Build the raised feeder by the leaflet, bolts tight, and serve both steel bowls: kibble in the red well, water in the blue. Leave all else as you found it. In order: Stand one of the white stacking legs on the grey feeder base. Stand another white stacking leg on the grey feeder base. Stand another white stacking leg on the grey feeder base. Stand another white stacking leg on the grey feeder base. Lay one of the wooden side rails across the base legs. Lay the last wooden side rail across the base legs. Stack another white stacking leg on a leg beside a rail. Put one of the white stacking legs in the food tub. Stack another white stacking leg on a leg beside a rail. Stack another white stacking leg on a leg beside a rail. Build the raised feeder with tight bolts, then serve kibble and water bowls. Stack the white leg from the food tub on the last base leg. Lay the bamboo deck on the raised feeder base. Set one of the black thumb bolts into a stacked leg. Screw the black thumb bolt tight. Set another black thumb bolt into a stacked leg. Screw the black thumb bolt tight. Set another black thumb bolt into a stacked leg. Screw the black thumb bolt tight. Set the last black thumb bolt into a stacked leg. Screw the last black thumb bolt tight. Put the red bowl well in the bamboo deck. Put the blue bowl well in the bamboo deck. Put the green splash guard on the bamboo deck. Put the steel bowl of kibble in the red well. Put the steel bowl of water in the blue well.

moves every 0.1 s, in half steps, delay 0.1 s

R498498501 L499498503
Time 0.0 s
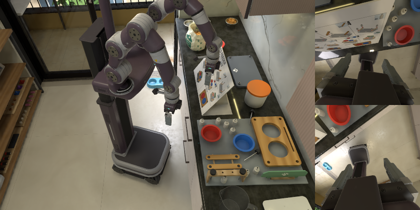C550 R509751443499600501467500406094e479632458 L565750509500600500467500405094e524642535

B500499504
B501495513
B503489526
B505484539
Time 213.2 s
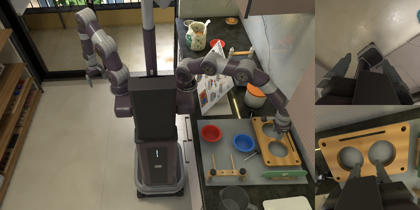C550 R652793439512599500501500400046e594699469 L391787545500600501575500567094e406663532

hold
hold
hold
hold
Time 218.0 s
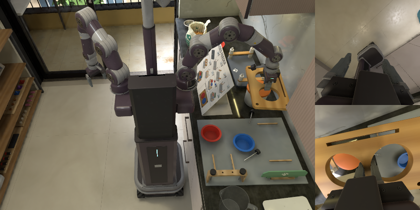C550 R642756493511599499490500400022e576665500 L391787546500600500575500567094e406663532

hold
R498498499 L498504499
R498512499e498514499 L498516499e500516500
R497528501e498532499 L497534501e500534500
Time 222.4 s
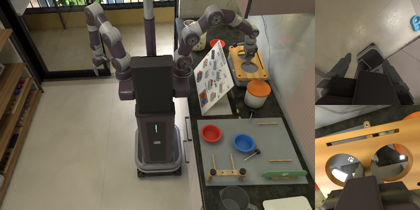C550 R635770564510599499497500400022e569679555 L389804591499600500575500567094e405680577

R480484584502492501500
R481482582502492501500
R483482578502492501500
R486486562
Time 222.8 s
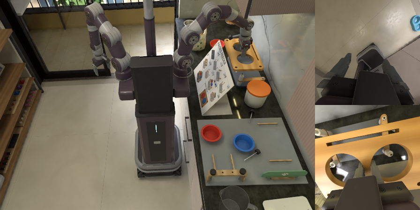C550 R631767581510599500502500400022e566678561 L389804591500600500575500567094e405680577

R491488542
R494492522501498498500
hold
hold
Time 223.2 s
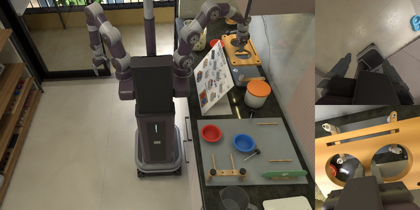C550 R629766589511599500504500400022e565678565 L389804591500600500575500567094e405680577

hold
hold
hold
R499494497
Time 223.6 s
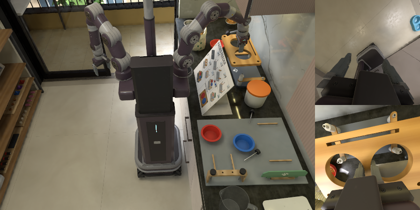C550 R629766589511599501504500400022e565678565 L389804591500600500575500567094e405680577

hold
hold
hold
R511504496
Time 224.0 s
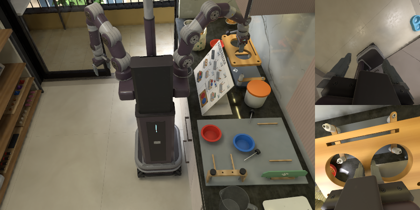C550 R629766589511599501504500400022e565678565 L389804591500600500575500567094e405680577

R526514497501498498500
R544528496
R555536497502498496500
R558538499503498495500
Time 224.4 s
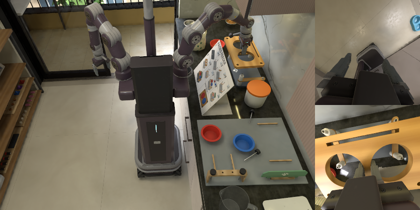C550 R636771589511599501505500400022e570681566 L389805591500600500575500567094e405680577

R555538497503498495500
R541536497
R525536499
R511532501
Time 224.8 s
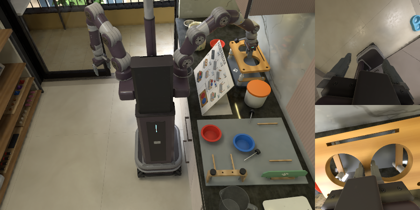C550 R646780589513599502507502400022e580689567 L390804591500600500575500567094e405680577

R501528498
R498514499501500498500
hold
hold
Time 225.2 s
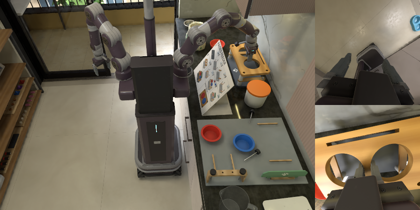C550 R648786589513599502506501400022e584692568 L389804591500600500575500567094e405680577

hold
hold
hold
R496496498
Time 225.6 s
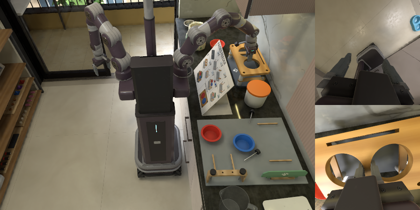C550 R648786589514599502506501400022e583692568 L389804591500600500575500567094e405680577

R496498498
R496500500
R497502501
R498506499
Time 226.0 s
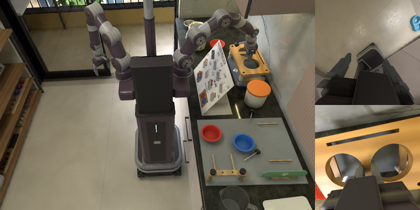C550 R647786589513599501506501400022e584693568 L389804591500600500575500567094e405680577

R498494499501500498500
hold
hold
hold
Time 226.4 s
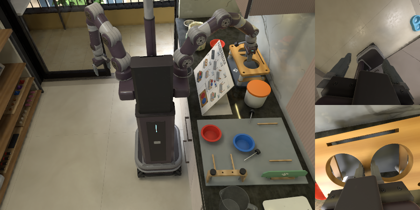C550 R647786589513599502507501400022e583692568 L389804591500600500575500567094e405680577

hold
hold
R499492497504500497500
R501490498504502495500
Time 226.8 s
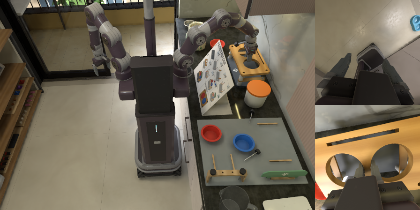C550 R647786589514599502507501400022e583692568 L389804591500600500575500567094e405680577

hold
R498494499
R498494499
hold
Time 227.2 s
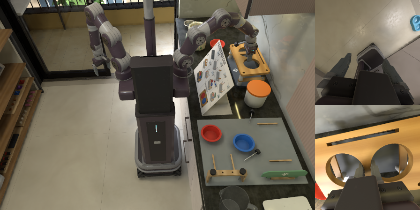C550 R647786589515599503506502400022e583692568 L389804591500600500575500567094e405680577

hold
R498496499
R498498499503498499500
R497500501
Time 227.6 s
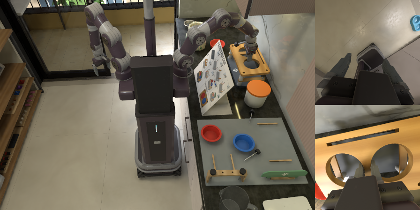C550 R647786589515599503506502400022e583692568 L389804591500600500575500567094e405680577

R497504501
R498506499
R498494499500500500500
R499494497501500498500
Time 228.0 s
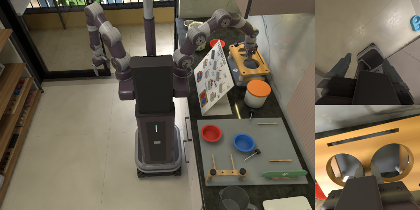C550 R647787589514599504506503400022e583692568 L389805591500600500575500567094e405680577

hold
R498494499
hold
R498494499
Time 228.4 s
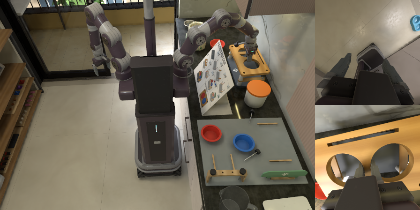C550 R647786589514599504506503400022e583692568 L389804591500600500575500567094e405680577

hold
R498494499501500498500
R498490499504502497500
R496488498504502495500
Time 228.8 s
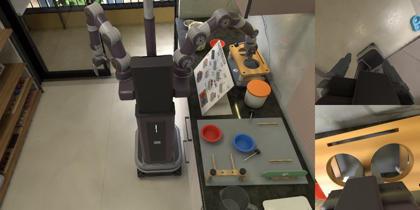C550 R647786589515599504506503400022e583692568 L389804591500600500575500567094e405680577

hold
hold
R498496499502500501500
hold
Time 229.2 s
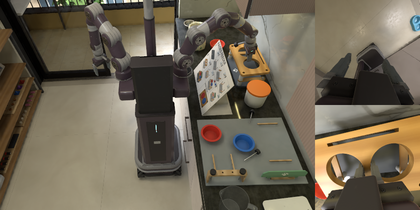C550 R647785589516599505506504400022e582691567 L389804591500600500575500567094e405680577

hold
hold
R498498499
R500500500
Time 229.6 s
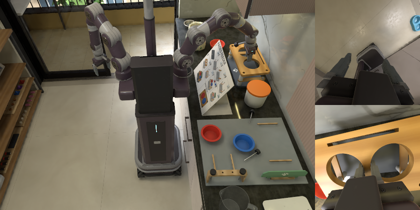C550 R647786589516599505506504400022e582691567 L389804591500600500575500567094e405680577

R499502502
R499504502
R500506500
R498494499501500498500
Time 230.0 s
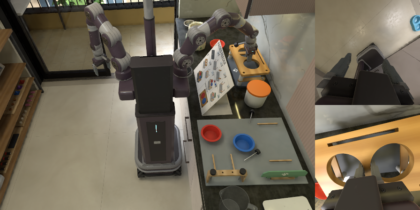C550 R647786589515599505505504400022e583692567 L389805591500600500575500567094e405680577

R500492500502500496500
hold
hold
hold
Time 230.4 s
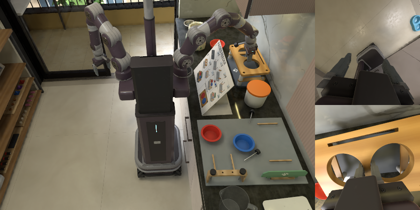C550 R647786589515599505505504400022e583692567 L389804591500600500575500567094e405680577

hold
R498492499504500497500
hold
R498492499504500497500
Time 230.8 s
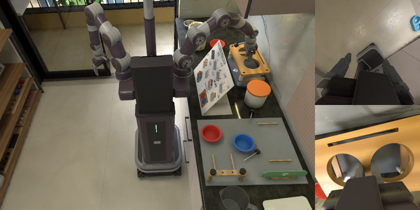C550 R647786589516598506505505400022e583691567 L389804591500600500575500567094e405680577

hold
hold
hold
R497498501
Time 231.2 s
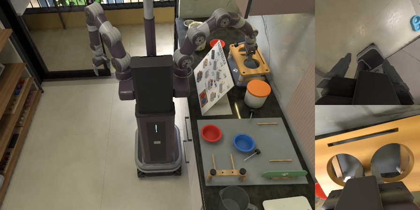C550 R647786589517598506505505400022e582691567 L389804591500600500575500567094e405680577

R497498501503502499500
R499500502
R499504502
R499506502
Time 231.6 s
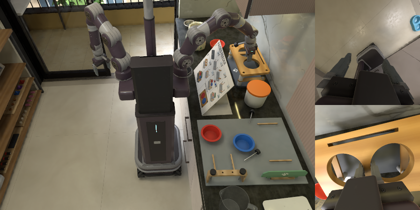C550 R647786589516599505504505400022e582691567 L389804591500600500575500567094e405680577

R498496499500500500500
R498494499501500498500
R500494500502500496500
R498494499
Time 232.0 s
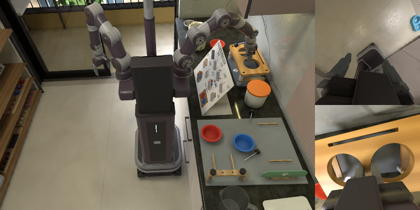C550 R647786589516599506504505400022e583692567 L389804591500600500575500567094e405680577

hold
hold
R498494499503500499500
R500492500505500498500
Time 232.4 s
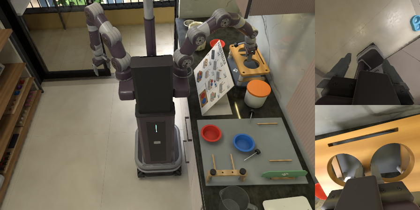C550 R647786589516599506504505400022e582691567 L389804591500600500575500567094e405680577

R500490500
R500492500504500497500
hold
hold
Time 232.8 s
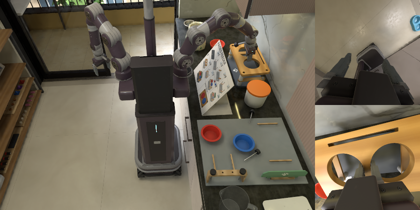C550 R648785589517598507504507400022e582691567 L389804591500600500575500567094e405680577

hold
R498498499
R496502498
R498504499
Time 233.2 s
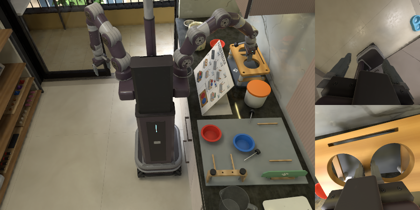C550 R648786589517598507504506400022e582691567 L389804591500600500575500567094e405680577

R500506500
R500506500
R498494499501500498500
R500492500502500496500
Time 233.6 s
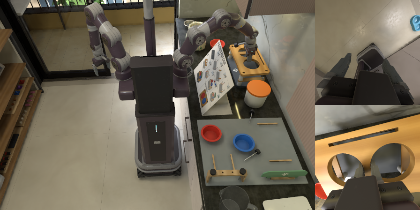C550 R647787589515599507504506400022e583692567 L389805591500600500575500567094e405680577

hold
hold
hold
hold
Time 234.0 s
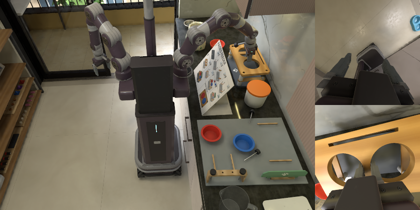C550 R648786589517598507504506400022e582691567 L389804591500600500575500567094e405680577

R498494499505500498500
R498490499506500496500
hold
hold
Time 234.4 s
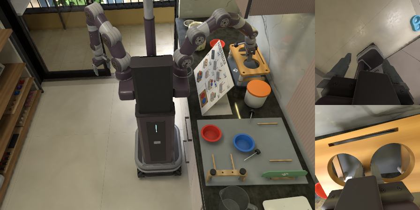C550 R647786589518598508504508400022e582691566 L389804591500600500575500567094e405680577

hold
hold
R498498499
R498502499
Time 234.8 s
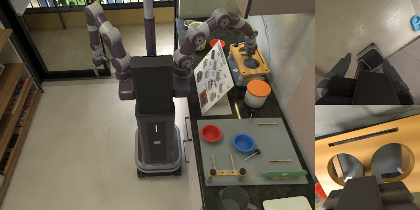C550 R648786589518598508504508400022e582691566 L389804591500600500575500567094e405680577

R497504501
R499506502
R499506502
R498494499501500498500
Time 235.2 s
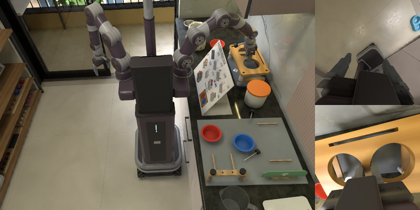C550 R647787589517598508504507400023e582691567 L389805591500600500575500567094e405680577

R498494499502500496500
hold
hold
R500494500
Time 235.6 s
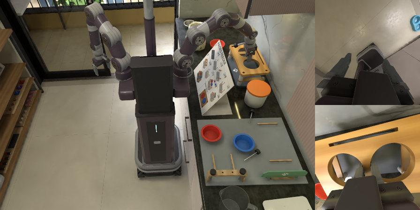C550 R647786589518598507504507400022e582691567 L389804591500600500575500567094e405680577

hold
hold
R500492500506500496500
R500490500
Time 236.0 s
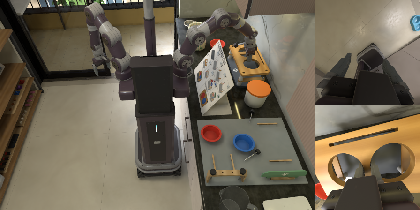C550 R647786589518598508504507400022e582691567 L389804591500600500575500567094e405680577

R500492500506498496500
hold
hold
hold
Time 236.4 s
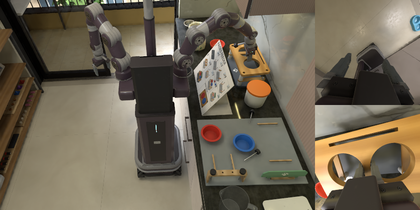C550 R648785589519598510505509401022e581690566 L389805591500600500575500567094e405680577

R500498500
R497502501
R499504502504500497500
R499506502
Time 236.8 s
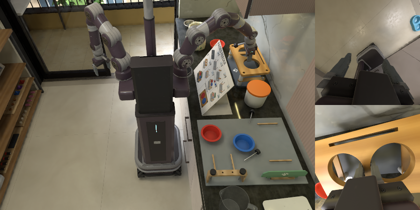C550 R647786589519598509505508400023e582690566 L389805591500600500575500567094e405680577

R499506502
R498494499501500498500
R500492500504500497500
R500492500504500497500
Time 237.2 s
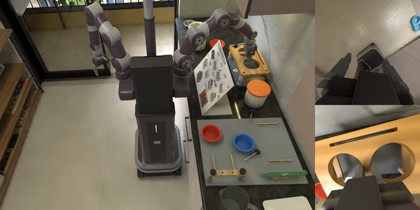C550 R648786589519598509505508400023e582691566 L389805591500600500575500567094e405680577

hold
hold
hold
R500492500504500495500
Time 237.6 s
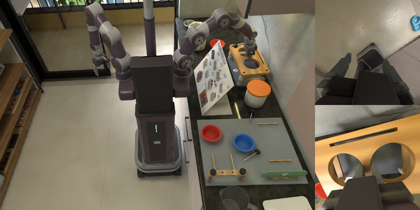C550 R648786589519598509505508400023e582691566 L389804591500600500575500567094e405680577

R500490500505502494500
R498492499
R498494499504500497500
hold
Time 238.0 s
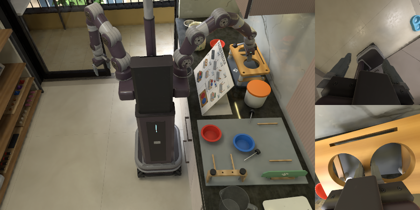C550 R647785589521597510504509401023e581690566 L389805591500600500575500567094e405680577

hold
R498484499
R498472499
R496464498
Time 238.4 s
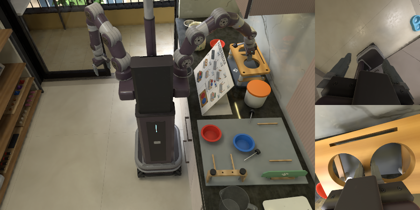C550 R648784589522597511504511401023e580689565 L389804591499600500575500567094e405680577

R492464498
R479462499497500501500
R463462498496498505500
R454462498495498506500
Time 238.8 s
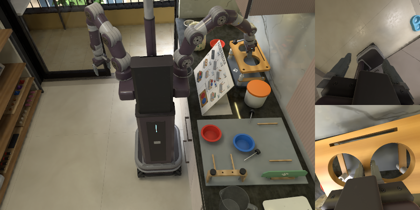C550 R645777589521597510504510401023e577686565 L389804591499600500575500567094e405680577

R448462497495498506500
R448460497493498505500
R448460497493498505500
R456466499495498506500
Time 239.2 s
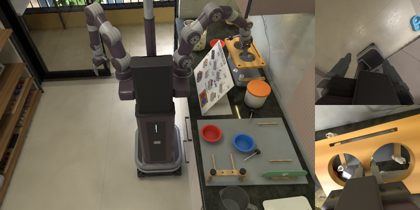C550 R635770588517598506505505400023e569680564 L389804591499600500575500567094e405680577

R468474498496498505500
R483484499
hold
hold
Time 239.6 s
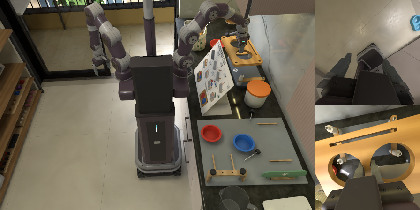C550 R629766588515599503506503400023e564677563 L389805591500600500575500567094e405680577

hold
R515508501503502499500
R537522502504504497500
R558536503504504497500
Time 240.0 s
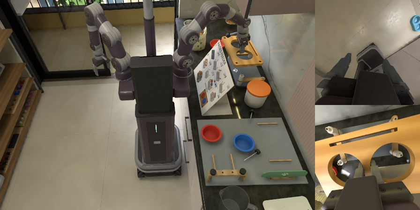C550 R632768589515599505505504400023e565678563 L389805591500600500575500567094e405680577

R568544506504504495500
R560548504506506496500
R545546504
R524542500502502496500
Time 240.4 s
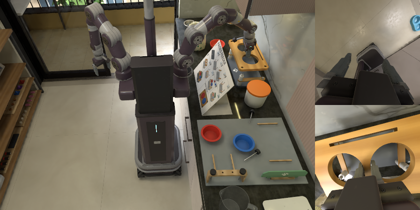C550 R645778590516598507501507400023e577686566 L390804591500600500575500567094e405680577

R509536500
R501520498
hold
hold
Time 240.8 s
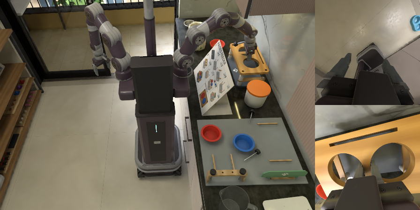C550 R647786590518598507501507400023e582691567 L389804591500600500575500567094e405680577

hold
hold
hold
hold
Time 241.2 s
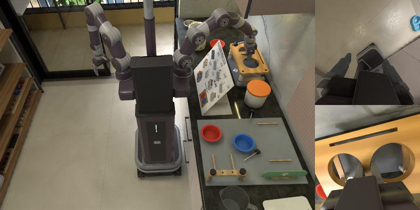C550 R647785590518598507501507400023e582691567 L389804591500600500575500567094e405680577

R499496497
R499500497
R499502497
R498504499
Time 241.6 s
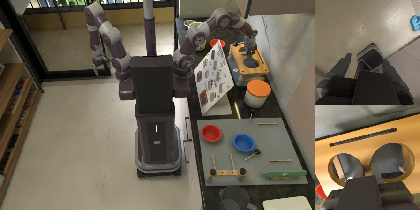C550 R647786590518598507501507400023e582691567 L389804591500600500575500567094e405680577

R498504499
R496504498
R496504498
R496504498
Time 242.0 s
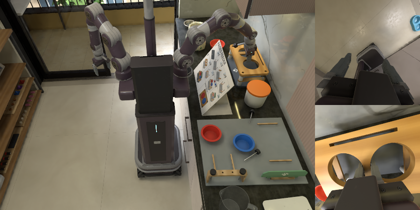C550 R647788590518598507501507400023e583692567 L389804591500600500575500567094e405680577

R498504499
R498504499
R498504499
hold
